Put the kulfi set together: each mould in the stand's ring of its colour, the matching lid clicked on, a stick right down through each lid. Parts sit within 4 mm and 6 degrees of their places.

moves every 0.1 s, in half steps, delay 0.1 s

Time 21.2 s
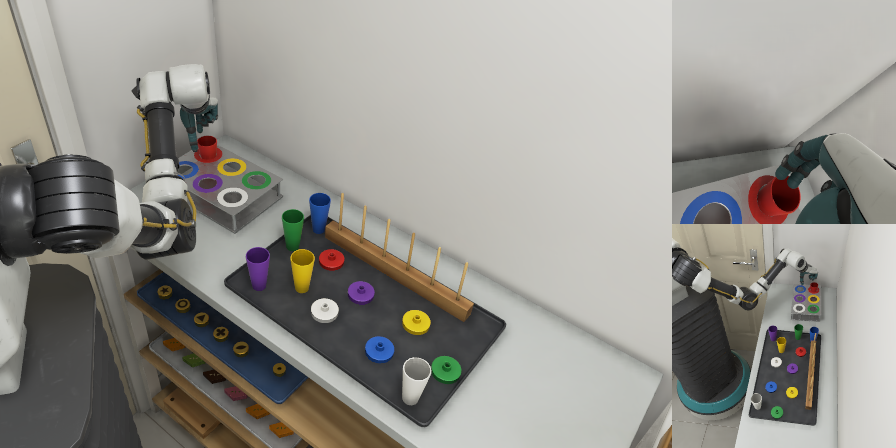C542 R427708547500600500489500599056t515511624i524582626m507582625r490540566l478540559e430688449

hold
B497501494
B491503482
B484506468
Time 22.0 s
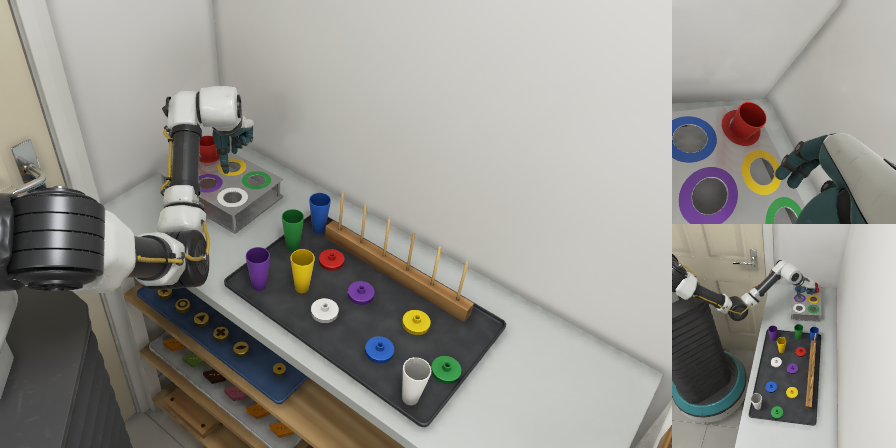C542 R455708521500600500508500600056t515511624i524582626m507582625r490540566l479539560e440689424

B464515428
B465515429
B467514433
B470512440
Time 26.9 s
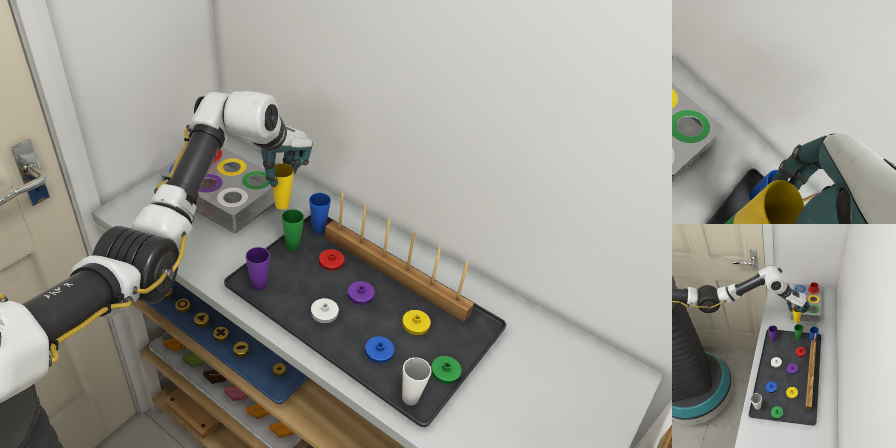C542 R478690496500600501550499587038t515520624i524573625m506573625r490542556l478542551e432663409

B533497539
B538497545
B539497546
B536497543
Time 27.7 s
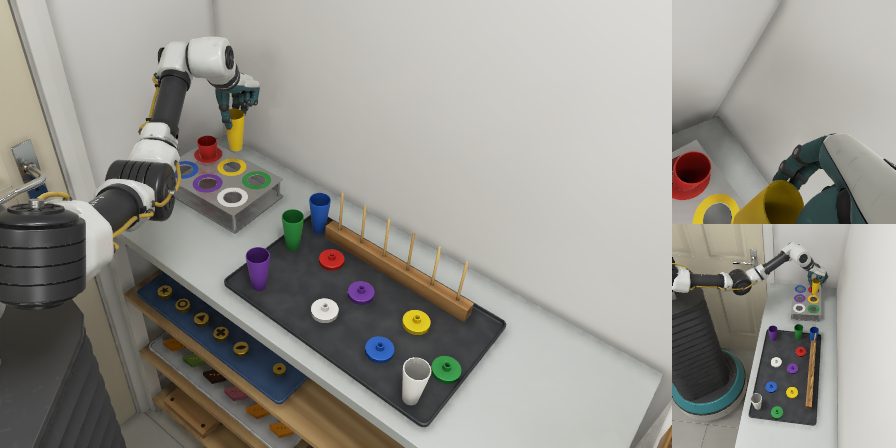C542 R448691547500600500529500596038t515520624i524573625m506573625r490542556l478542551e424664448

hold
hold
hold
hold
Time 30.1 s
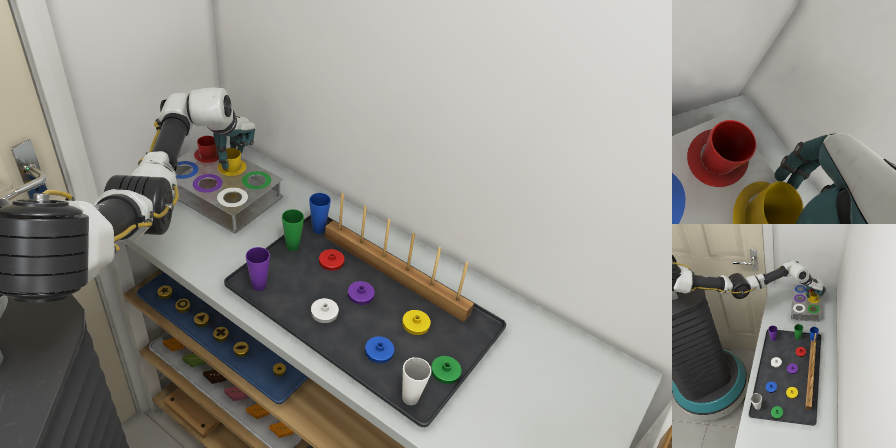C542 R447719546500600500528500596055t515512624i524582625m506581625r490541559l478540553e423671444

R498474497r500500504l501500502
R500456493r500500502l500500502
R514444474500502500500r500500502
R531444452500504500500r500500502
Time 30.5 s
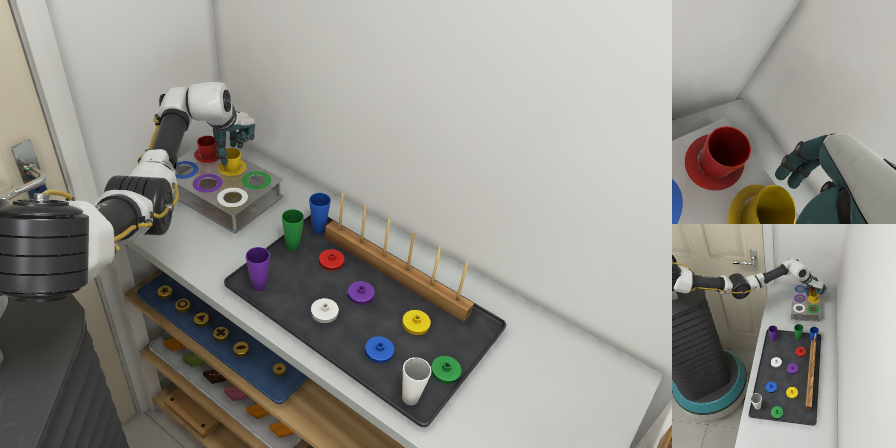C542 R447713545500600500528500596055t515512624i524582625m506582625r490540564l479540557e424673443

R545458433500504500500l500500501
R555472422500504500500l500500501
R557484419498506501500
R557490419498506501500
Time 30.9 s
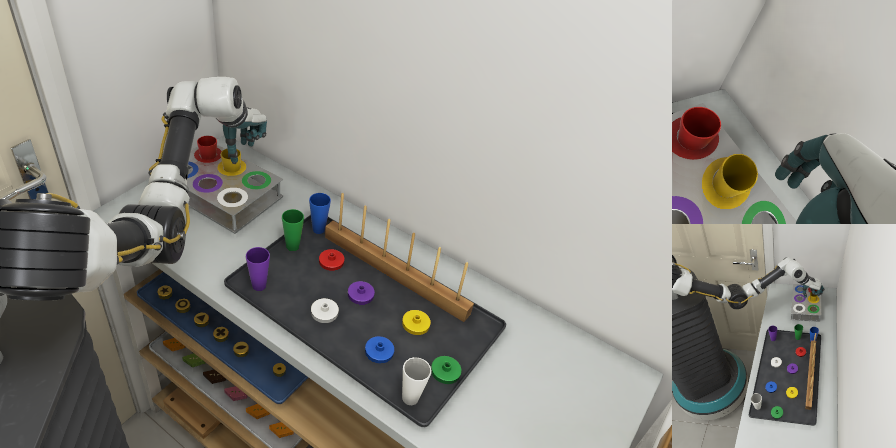C542 R458705531500600501532499595055t515512624i524582625m506582625r490540566l478540559e433684433

R557494419499506498500l501499501
R558496416499506498500
R556496417498506501500
R557498419498506501500
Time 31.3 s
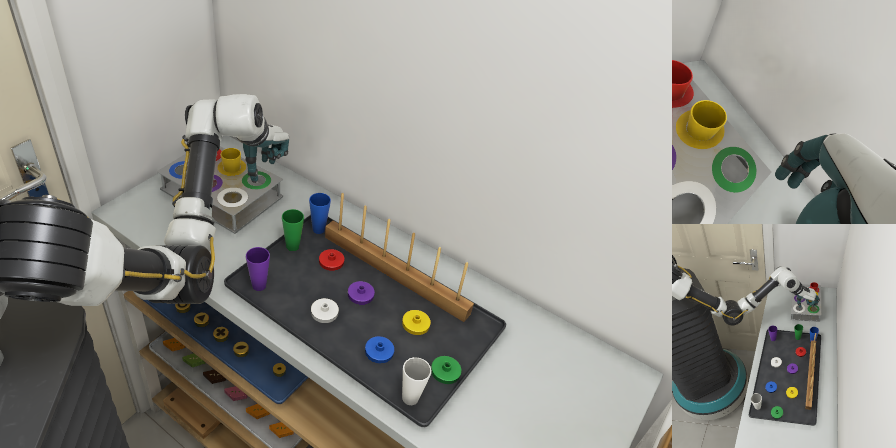C542 R471705513500600501536499593055t515512624i524582625m506582625r490540566l479539560e447692418

R557500421500506500500
R552504425500506500500
R539508442
R526510460
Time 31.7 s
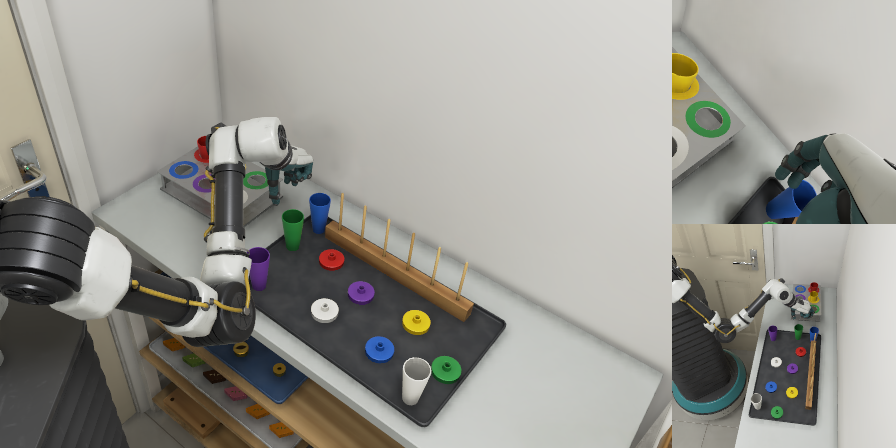C542 R483706496500600501540499592055t515512624i524582625m506582625r490540566l479539560e464692400

R510504479
R501500494
hold
hold
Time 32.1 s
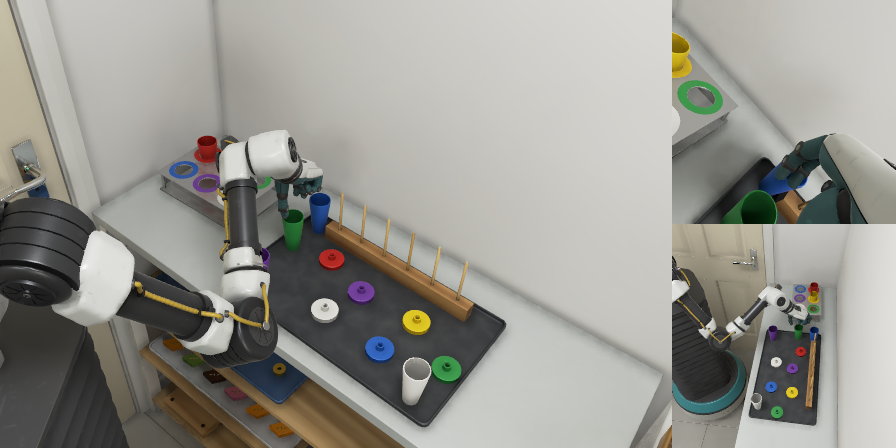C542 R485708493500600500540500592055t515512624i524582625m506582625r490540566l479539560e467691396

hold
hold
R499496498
R500498500
hold
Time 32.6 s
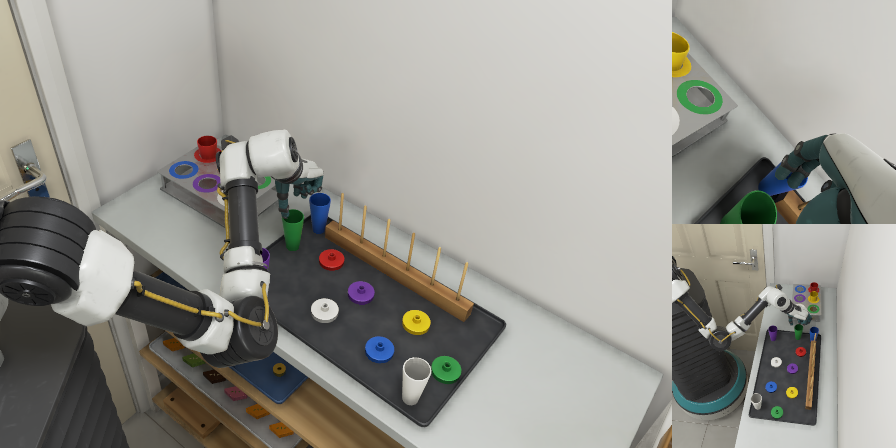C542 R486708493500600500540500592055t515512624i524582625m506582625r490540566l479539560e468691396

hold
hold
R497522499
R497548502t500501500
R497554502t500506500i500497500m500498500r500500499l500500499
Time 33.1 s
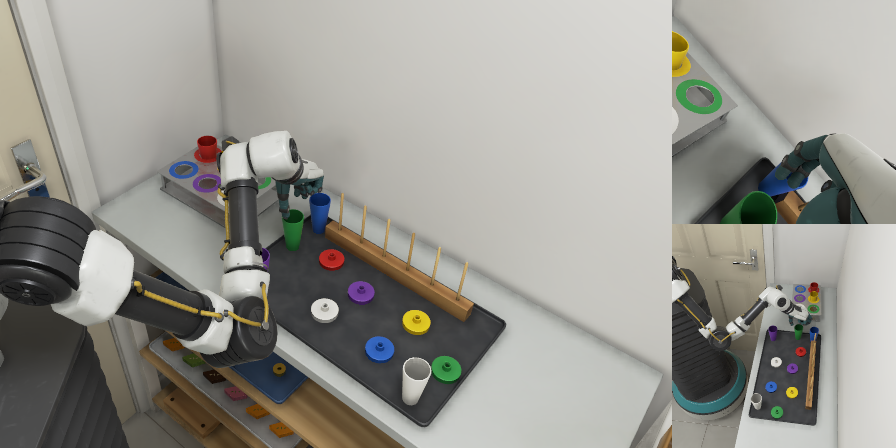C542 R486712493500600500540500592055t515512624i524582625m506582625r490540566l479539560e465692396

R498540501t500505500i500495500m500496500r500499500l500501500
R499522498t500511500i500489500m500488500r499500500
R497508499t500503500i500498500m500499500r499500500
Rt501507499i499497499m500497499r500501498l500500498
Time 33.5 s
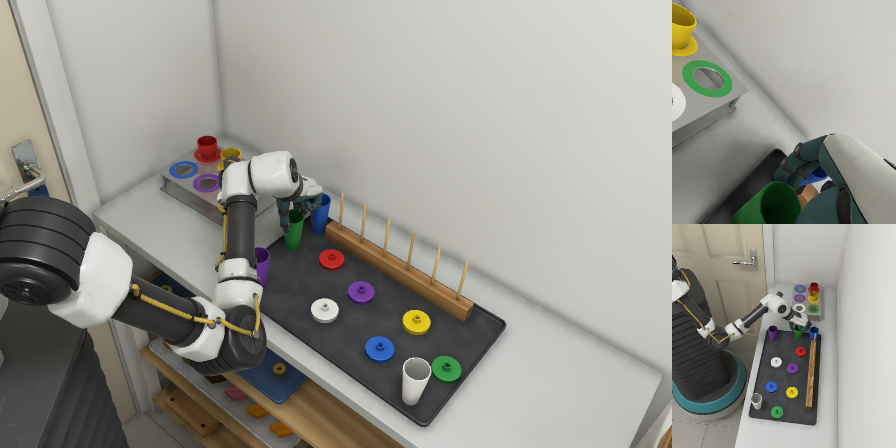C542 R486720493500600500540500592041t515519624i524575625m506575625r490540566l479540560e463694395

Rt501511498i499497499m500498499r500500497
R499496498l501500497
Ri500494500m500495500r500500497
R497492499i500493499r500500497l501501498
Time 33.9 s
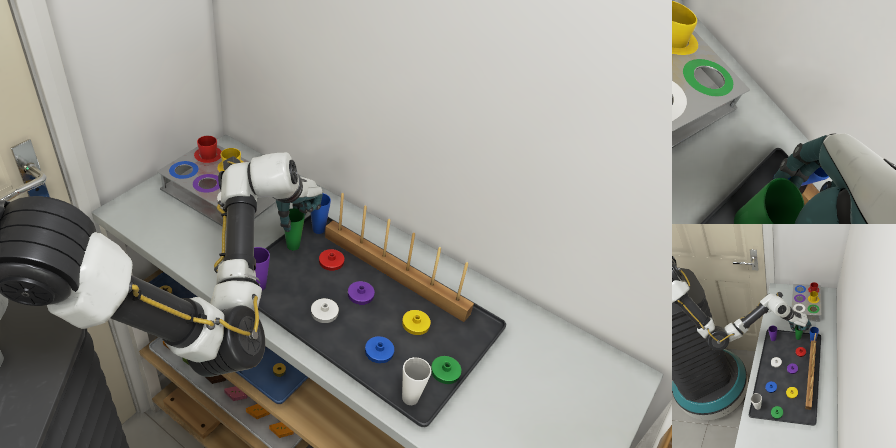C542 R486720493500600500540500592039t515522624i524575625m506576625r490540563l479540557e463694395

R497472499t500509499m500494499l500500498
R495448503500498500500t500510498r500500497l500500498
R486426519500494500500
R475416539500488500500t501511498r500501497l500501498
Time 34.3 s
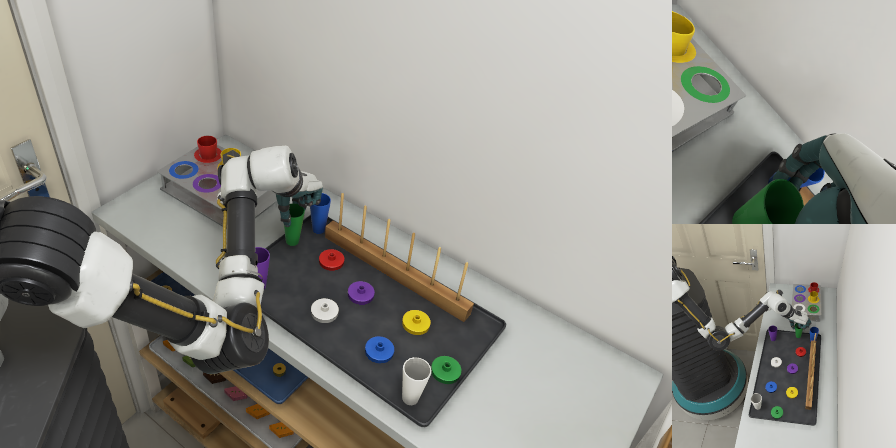C542 R485713494500600500539500592038t515521624i524574625m506574625r490540560l479540555e464692399

R463426564500486500500
R450450582498484501500
R444472590499484498500r500501498l500501498
R443484593499484498500
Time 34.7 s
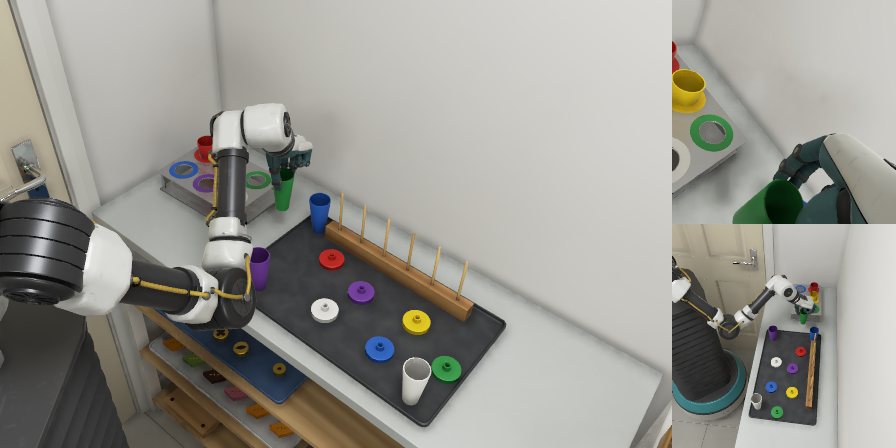C542 R477700509499600500529500596038t515521624i524574625m506574625r490541558l478541553e451688420

R445492592500484500500
R449498587502486499500r500501499
R459504569502490499500
R467508549502494499500
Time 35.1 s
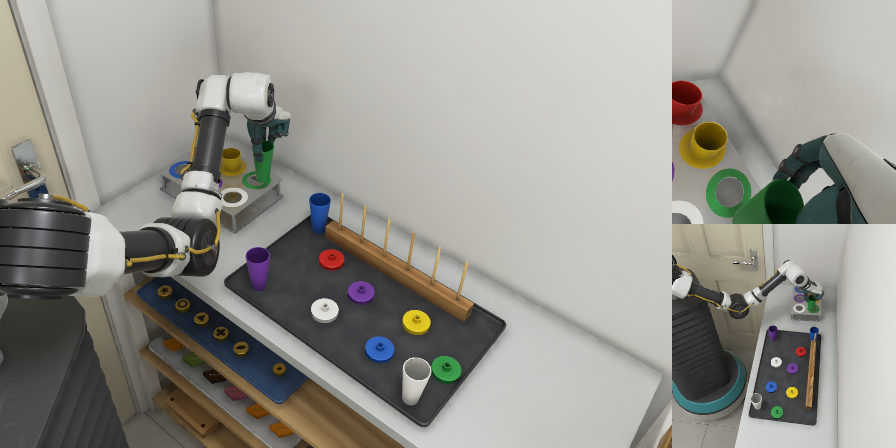C542 R465699530500600499518501598038t515521624i524574625m506574625r490542556l478542551e439678436

R484506524
hold
R501496497503500501500
hold
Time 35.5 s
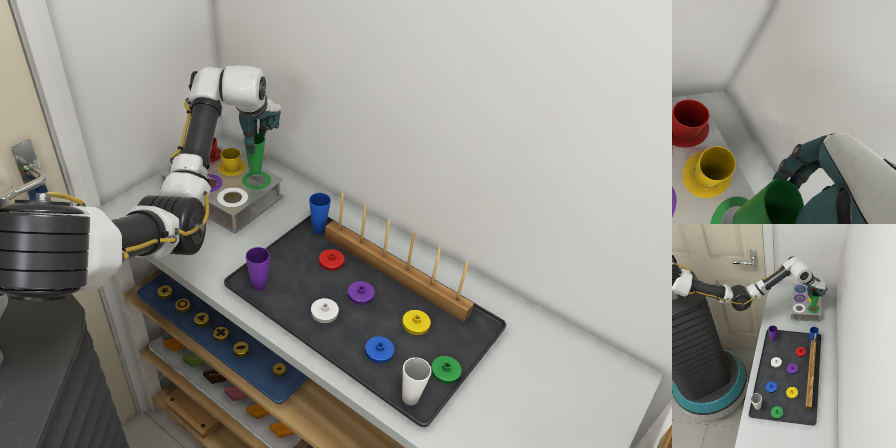C542 R462701535500600499516501599038t515521624i524574625m506574625r490542556l478542551e437676438

hold
R499518498
R500544496502500499500
R500564496
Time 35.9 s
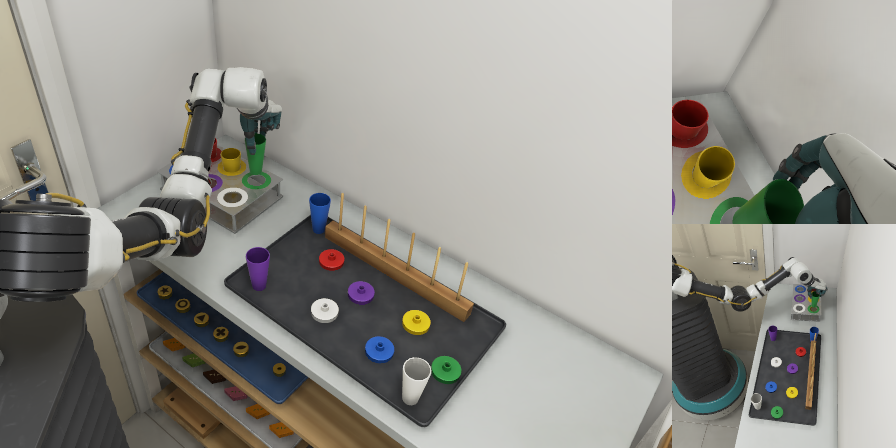C542 R463704535500600500516500599038t515521624i524574625m506574625r490542556l478542551e437678437

R498570497
R498556497
R498536497t501508499i499496500m500496499
R497514499t500503500i500499500m500499500
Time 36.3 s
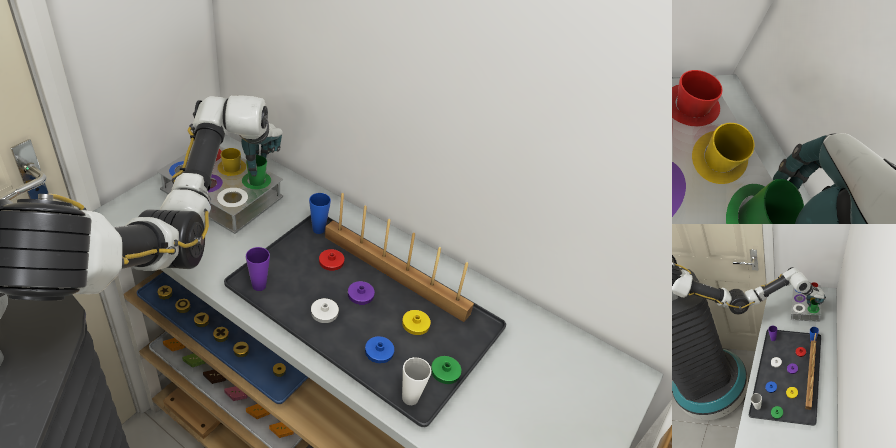C542 R463718534500600500516500599038t515521624i524574625m506574625r490542556l478542551e436681435

R497504499t500499500i500501500m500501500
Rt500497500i500503500m500503500
R498496497t500495500i500505500m500505500
Rt500492500i500507500m500507500r500500503l501498502
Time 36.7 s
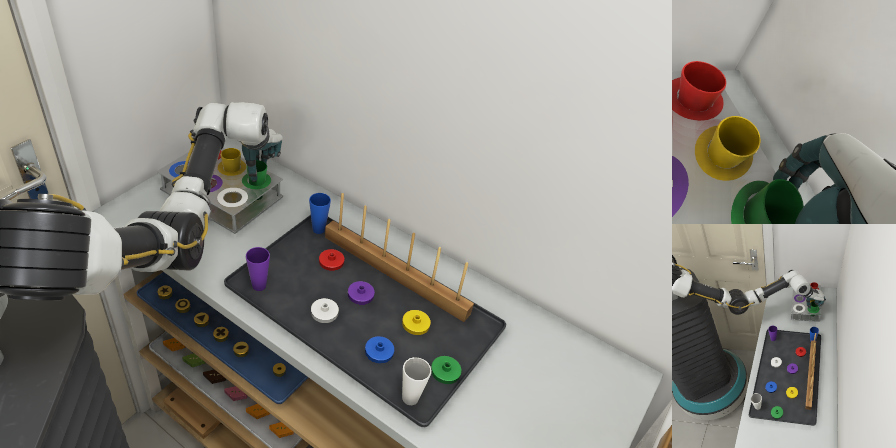C542 R463719535500600501516499599043t515519624i524576625m507577625r490542556l478542551e436681435

Ri500505500m500505500r500499504l500499503
Rt500496500m500502500r500498508l501498506
hold
Rl500500503
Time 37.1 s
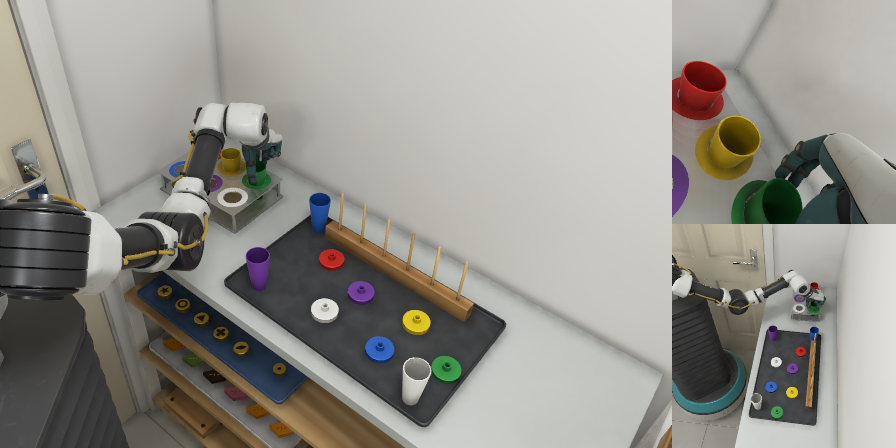C542 R463719534500600501516499599055t515512624i524582625m507582625r490541562l478540556e436681435

Rr500500502l500500502
Rr500500502l500500502
hold
hold
R498474497
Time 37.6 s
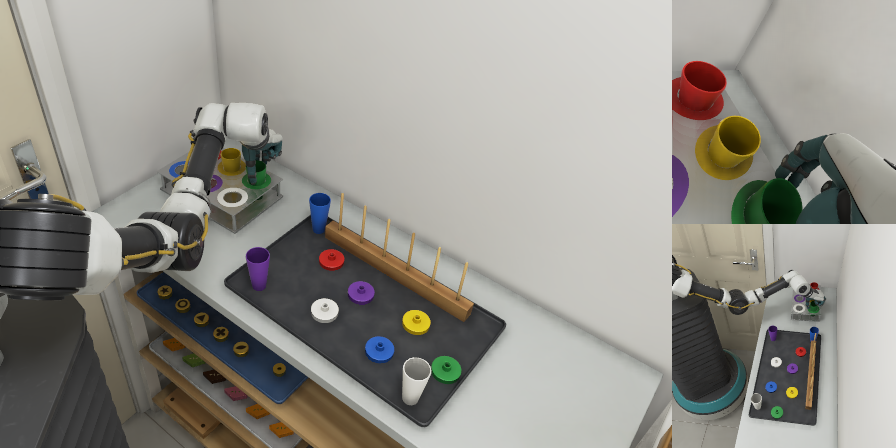C542 R463719534500600501516499599055t515512624i524582625m507582625r490540566l478539559e436681434

R501452494
R521440482500494500500
R546444464498488501500
R567458448498486501500
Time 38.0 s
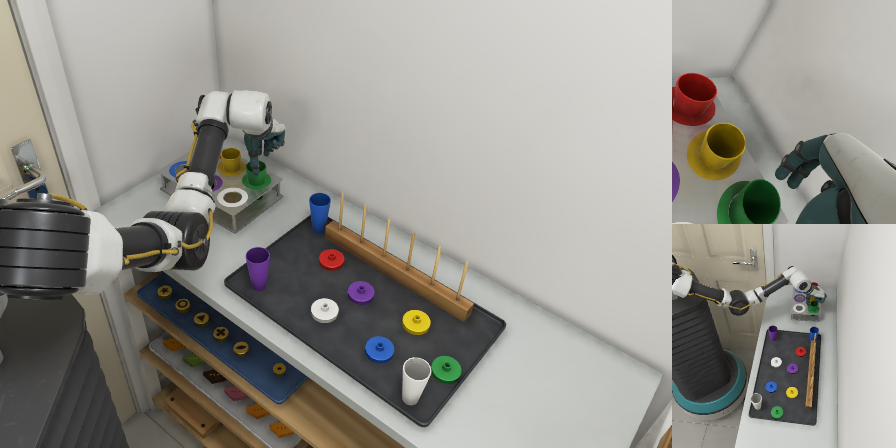C542 R468709531500600500511500599055t515512624i524582625m507582625r490540566l479539559e442681433

R576476440500484500500
R580486440500482500500
R578492441500482500500
R575496443500484500500
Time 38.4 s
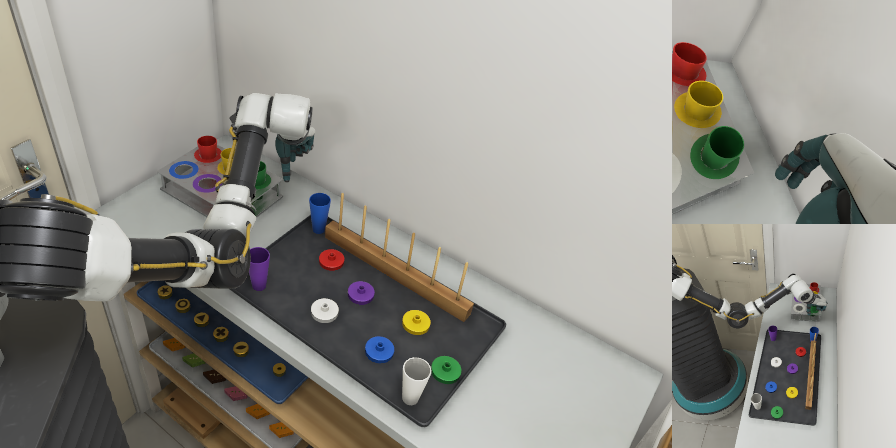C542 R486706518500600500499500600055t515512624i524582625m507582625r490540566l479539559e460681422

R571498443500486500500
R558502454500488500500
R541506467500492500500
R520504483
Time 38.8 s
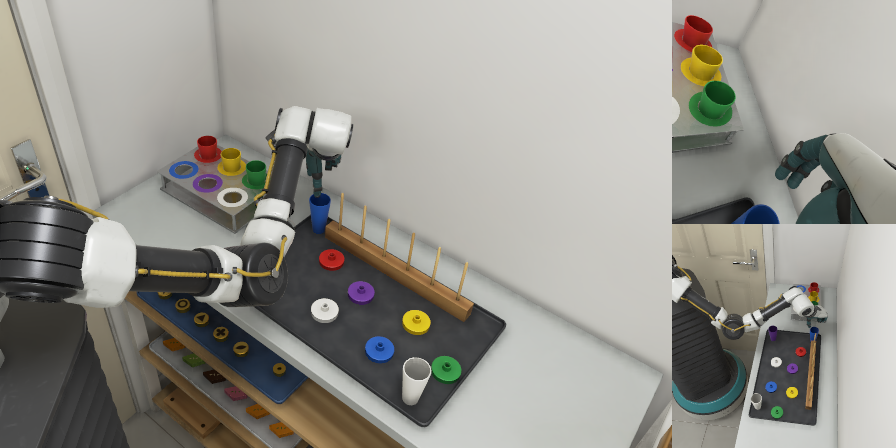C542 R499707508500600500490500599055t515512624i524582625m507582625r490540566l479539559e472678413

hold
hold
hold
R497522499
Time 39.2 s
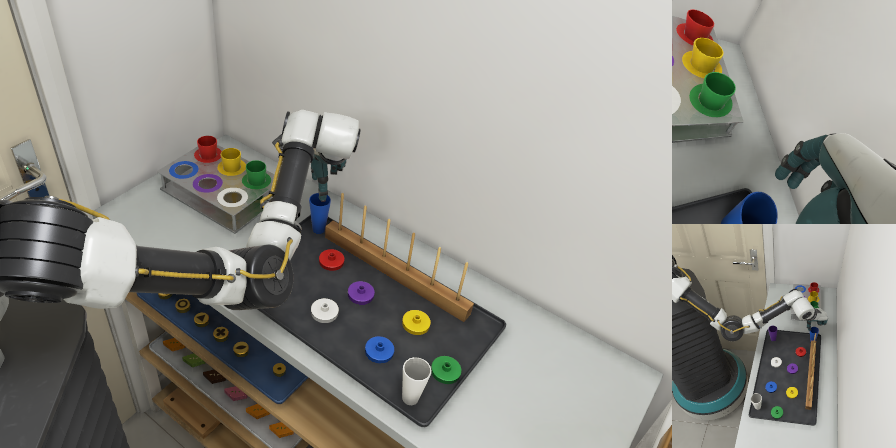C542 R499708507500600500490500599055t515512624i524582625m507582625r490540566l479539559e472678412

R497548499t500501500i500499500
R497554499t501506500i499497500m500498500r500500499
R497542499t500505500i500495500m500495500r499500500
R496522498t500501500i500499500m500498500
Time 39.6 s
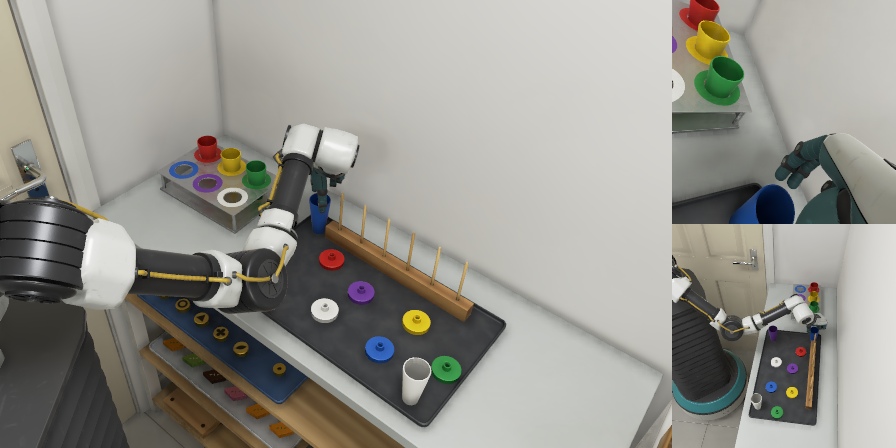C542 R499717508500600500490500599051t515514624i524580625m507581625r490540566l479539559e470680412

R498506497t500505500i500497500m500497500r500500499
Rt500504500i500495500m500496500r500500501
Ri500495500m500495500
Rt500504500i500495500m500495500r500500501
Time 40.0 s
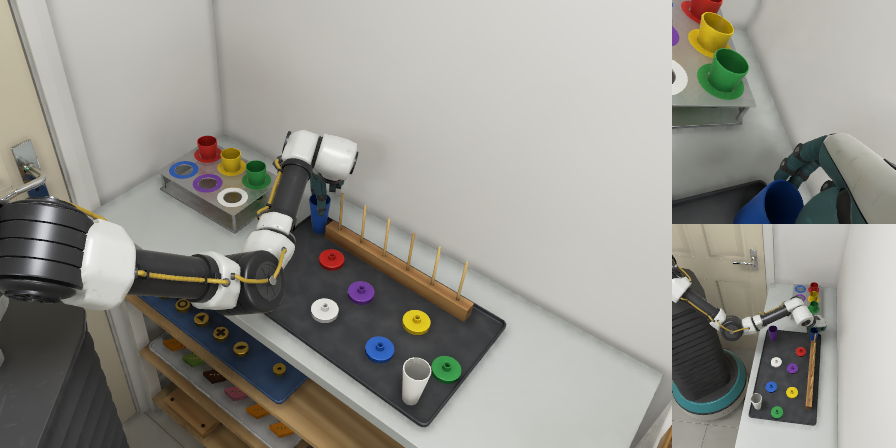C542 R499720508500600500490500599041t515519624i524575625m506575625r490540566l478539559e469681412

Rt500499500i500495500m500498500
R497492499t500504500i500499500r500500499
R497470499t500509498i499498499m500497499r500500497l501500498
R494444499500498500500
R485418502500496500500t501507499r500500497l501500497
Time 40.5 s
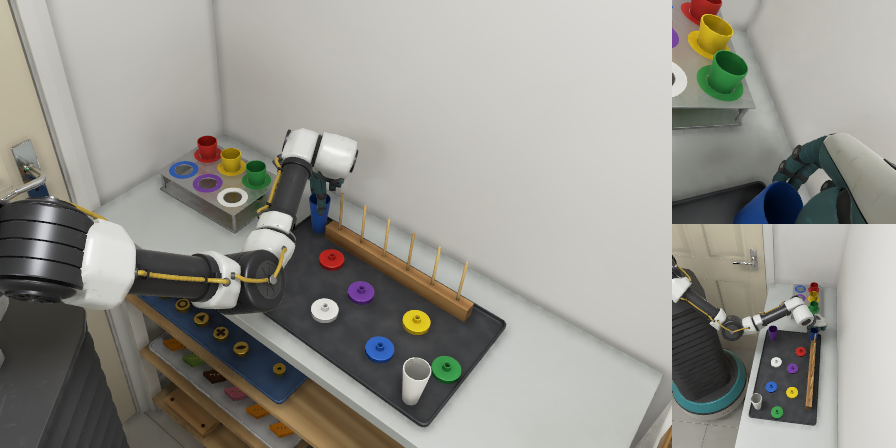C542 R499716508500600500489500599039t515520624i524574625m507574625r490540565l479540558e471679413

R469404510500494500500i500497500r500500497
R446406520500492500500t501507499i500496500m500496499l500500498
R427422527500492500500t500509499m500495499r500500497l500500498
R413442534500492500500l500500498
